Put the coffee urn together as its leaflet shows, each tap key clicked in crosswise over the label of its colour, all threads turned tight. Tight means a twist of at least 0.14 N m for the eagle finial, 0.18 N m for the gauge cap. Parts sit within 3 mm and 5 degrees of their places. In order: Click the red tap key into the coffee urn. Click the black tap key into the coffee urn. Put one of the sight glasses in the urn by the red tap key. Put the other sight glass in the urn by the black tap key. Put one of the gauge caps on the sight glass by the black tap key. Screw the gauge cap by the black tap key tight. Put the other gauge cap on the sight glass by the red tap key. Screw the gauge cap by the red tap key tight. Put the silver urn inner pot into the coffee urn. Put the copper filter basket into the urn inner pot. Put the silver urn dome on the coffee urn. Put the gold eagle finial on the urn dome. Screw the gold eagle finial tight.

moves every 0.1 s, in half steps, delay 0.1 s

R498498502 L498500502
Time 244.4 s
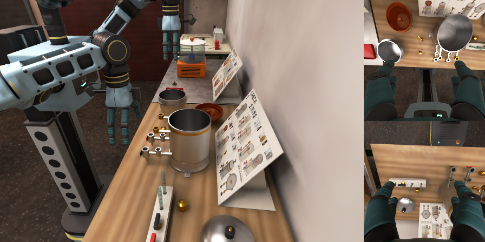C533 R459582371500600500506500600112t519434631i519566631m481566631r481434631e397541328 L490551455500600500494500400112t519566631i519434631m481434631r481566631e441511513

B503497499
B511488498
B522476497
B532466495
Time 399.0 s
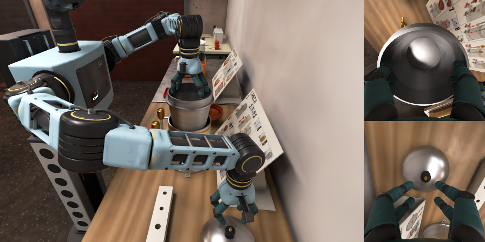C533 R533628331501600500400501493041t519471631i519528631m481529631r481471631e459553320 L506580417501600500581499442112t518564632i519433630m481433630r481564631e479531489

L496590503
L496576503
L496560503
L496542503
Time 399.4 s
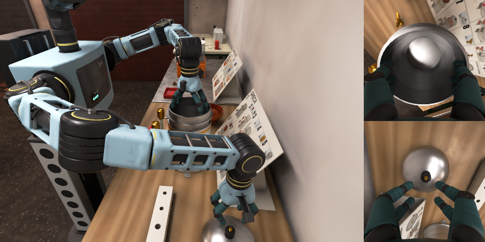C533 R533628331501600500400501493041t519471631i519528631m481529631r481471631e459553320 L506595417501600500581499442112t518564632i519433630m481433630r481564631e481537490

L498530502
L498516502
hold
hold
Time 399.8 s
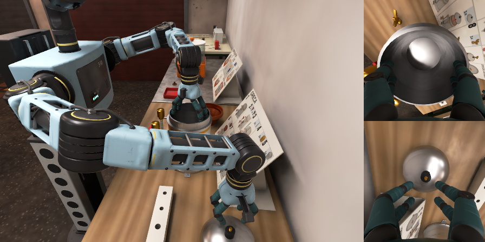C533 R533628331501600500400501493041t519471631i519528631m481529631r481471631e459553320 L506600417501600500581499442112t518564632i519433630m481433630r481564631e482540490

hold
Lt501492499i500508501m500507501r500496500
hold
Lt500492499
Li500507501m500507501r500495500
L498500502i500505501m500506501r500496500
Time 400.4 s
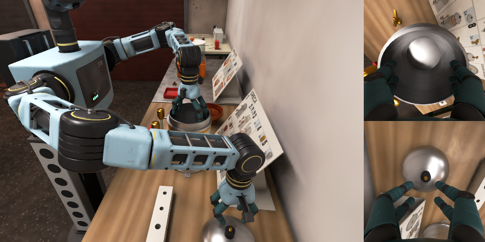C533 R533628331501600500400501493041t519471631i519528631m481529631r481471631e459553320 L506600417501600500581499442101t519557631i519439631m481438631r481561631e482540490

Li500502500m500502500r500498500
Lt500487501i500520502m500519502r500482502
Lt501500500i500501500m500502500r500498500
L496488503t500491501i500513501m500513501r500487501
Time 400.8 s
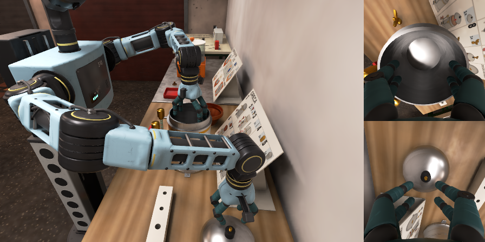C533 R533628331501600500400501493041t519471631i519528631m481529631r481471631e459553320 L506600417501600500581499442091t518553631i519446632m481445632r481554632e482540490

L496466503t500493499i500504498m500503498r500497498
L499444506500498500500t500490500i500508499m500507499r500493499
L502430512500494500500t500491499i500508499m500507499r500493499
L509436529500490500500t500489500i500511500m500510500r500490500
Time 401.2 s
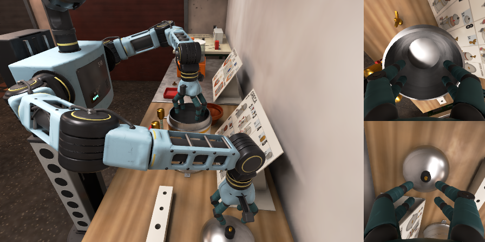C533 R533628331501600500400501493041t519471631i519528631m481529631r481471631e459553320 L506596417501600500581499442070t519543631i519456631m481455632r481545632e482539490

L517452552500488500500t500489500i500512500m500511500r500489500
L528476578500486500500t500488500i500512500m500511500r500489500
L538500601500484500500t500490500i500512500m500512500r500488500
L544522614500480502500t500494500i500505500m500511500r500489500e481514576
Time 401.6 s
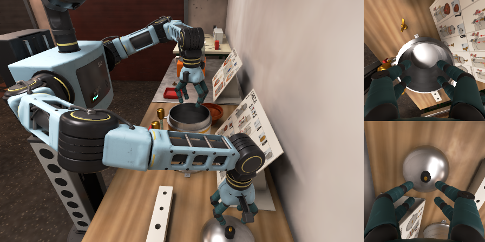C533 R533628331501600500400501493041t519471631i519528631m481529631r481471631e459553320 L509587424501600500585499447045t519530631i519468631m481466632r481534632e480536496

L545536618500478502500t500496500i500505500m500506500r500494500
L545544618500478500500t500493498i500510497m500510497r500490497
L542550616500480500500t500499499i500503499m500502499r500498499
L542554615502480500500t500501500
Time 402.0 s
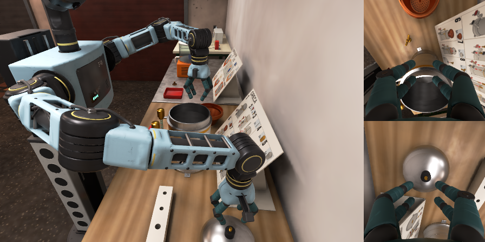C533 R533628332501600500400501493041t519471631i519528631m481529631r481471631e459553320 L517592444500600499591499458029t519522631i519477631m481476631r481524631e476539509

L542558613502480500500i500497501m500498501
L541562611502478500500
L541566609500478500500
L538572605500478500500
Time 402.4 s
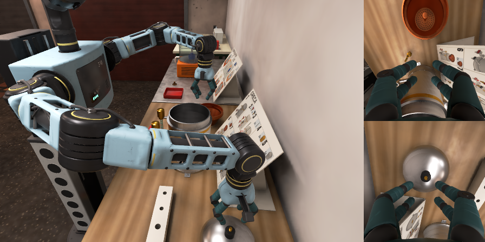C533 R533628332501600500400501493041t519471631i519528631m481529631r481471631e459553320 L524602463500600499595500469029t519523631i519477631m481477631r481523631e472545519

L538578601502480500500
L534582590502480500500e494530513
L527586574502482500500e497526507
L519582553502484498500
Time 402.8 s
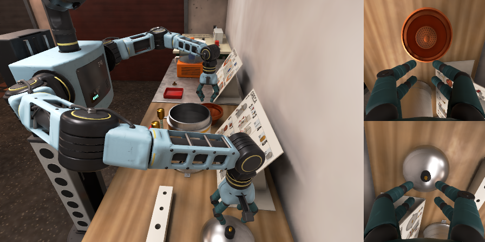C533 R533628332501600500400501493041t519471631i519528631m481529631r481471631e459553320 L531615480499600499598500481030t519523631i519477631m481477631r481523631e469551524

L512570532502486498500
L505548515
L499526506
L498508500
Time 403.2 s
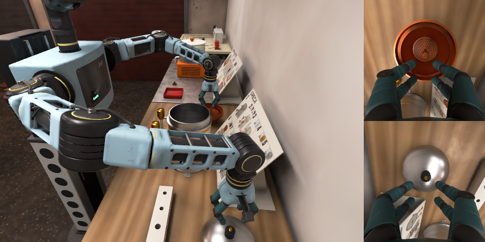C533 R533628332501600500400501493041t519471631i519528631m481529631r481471631e459553320 L534628487500600500599500490030t519523631i519477631m481477631r481523631e469554525

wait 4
L498498498
hold
L500498498
hold
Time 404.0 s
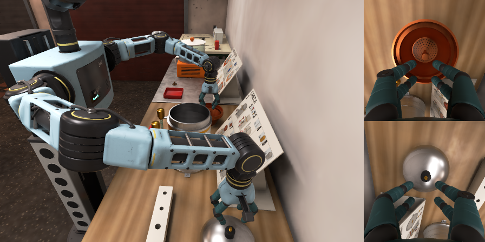C533 R533628332501600500400501493041t519471631i519528631m481529631r481471631e459553320 L534629487500600500599500490030t519523631i519477631m481477631r481523631e469555525

hold
hold
L498512500
L498528500
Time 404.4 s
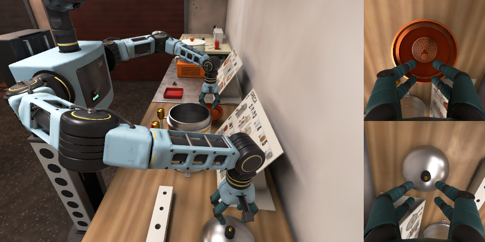C533 R533628332501600500400501493041t519471631i519528631m481529631r481471631e459553320 L534629487500600500599500490030t519523631i519477631m481477631r481523631e469555524

L498544500
L498550500498500500500
L498546500
L498536500
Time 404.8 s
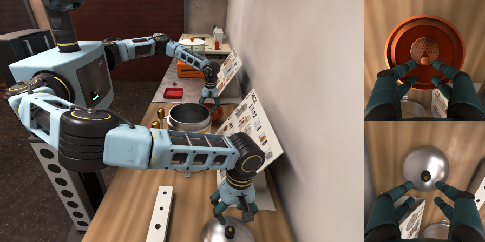C533 R533628332501600500400501493041t519471631i519528631m481529631r481471631e459553320 L534636487500600500599500490030t519523631i519477631m481477631r481523631e470557523

L498522500
L498510500
hold
hold
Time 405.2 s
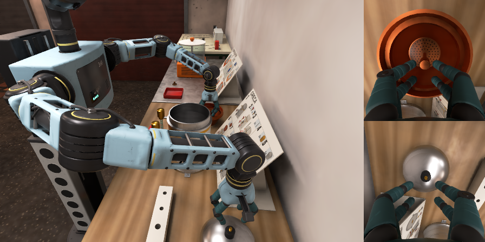C533 R533628332501600500400501493041t519471631i519528631m481529631r481471631e459553320 L534640487500600499599500490030t519523631i519477631m481477631r481523631e471560523

hold
Lt500495500i500505500m500505500r500496500
hold
Lt500495500i500505500m500505500r500496500
Lt500495500i500505500m500505500r500496500
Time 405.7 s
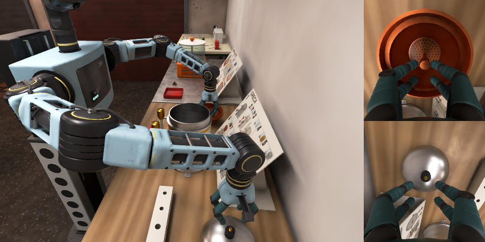C533 R533628332501600500400501493041t519471631i519528631m481529631r481471631e459553320 L534640487500600499599500490022t519519631i519481631m481480631r481520631e471560523

Lt500495500i500505500m500505500r500496500
Lt499500500i500505500m500505500r500496500
Lt500501500i500499500m500505500r500496501
Li500499500m500505500r500496501
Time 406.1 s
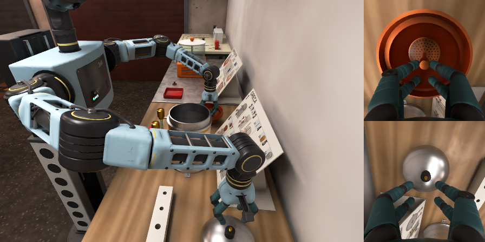C533 R533628332501600500400501493041t519471631i519528631m481529631r481471631e459553320 L534640487500600499599500490017t518517631i519484632m481486631r481516631e471560523

Lm500505500r500496501
Lm500505500r500494500
Lm500505500r500494500
Lm500505500r500493500
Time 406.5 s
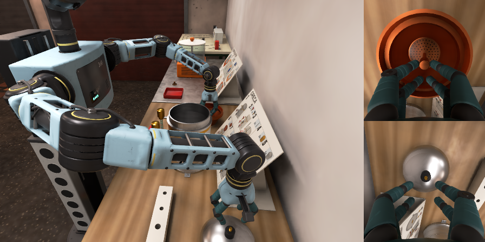C533 R533628332501600500400501493041t519471631i519528631m481529631r481471631e459553320 L534640487500600499599500490019t519518631i519483631m481491631r481511632e471560523

Lt500494498i500509497m500508496r500491496
Lt500481491i500528486m500525484r500475484
Lt500471484i500541472m500537469r500462469
Lt500469481i500544467m500540464r500460464
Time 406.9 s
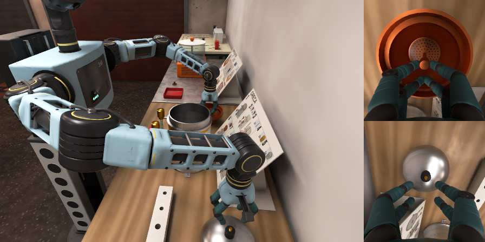C533 R533628332501600500400501493041t519471631i519528631m481529631r481471631e459553320 L534640487500600499599500490013t519515630i519485631m481495630r481505630e471560523

Lt500470482
Lm500539465
hold
Lt500471483
L498494500
L498474500
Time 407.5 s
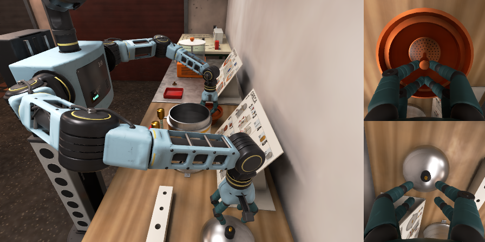C533 R533628332501600500400501493041t519471631i519528631m481529631r481471631e459553320 L534640487500600499599500490012t519514630i519486630m481496630r481505630e471560523

L498448498
L497416494
L494390491
L491372485
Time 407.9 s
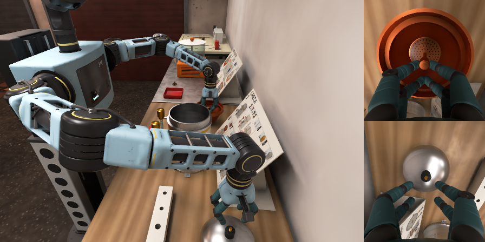C533 R533628332501600500400501493041t519471631i519528631m481529631r481471631e459553320 L534633487500600499599500490012t519514630i519486630m481496630r481505630e470557524

L488366476
L484366464e501450492
L480370455e507450483
L476376441e508446476
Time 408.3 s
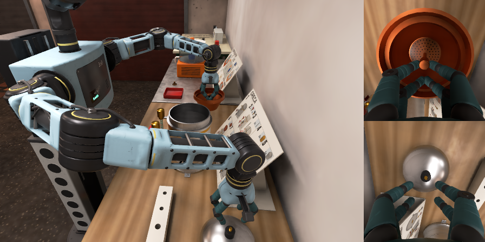C533 R533628332501600500400501493041t519471631i519528631m481529631r481471631e459553320 L533612484500600499600500490012t519514630i519486630m481496630r481505630e468550525

L472382430e513452469
L465392417502500500500
L461404405
L458418396
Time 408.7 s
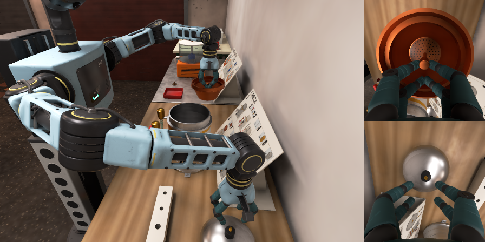C533 R533628332501600500400501493041t519471631i519528631m481529631r481471631e459553320 L529592473500600500600500490012t519514630i519486630m481496630r481505630e469541521

L454430388
L452444385
L451454379
L448462377
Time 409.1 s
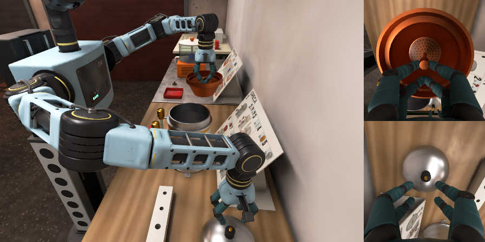C533 R533628332501600500400501493041t519471631i519528631m481529631r481471631e459553320 L522579454501600501600499490012t519514630i519486630m481496630r481505630e473535513

L448466377e520470415
L448472377e515470412
L450478377
L452490385
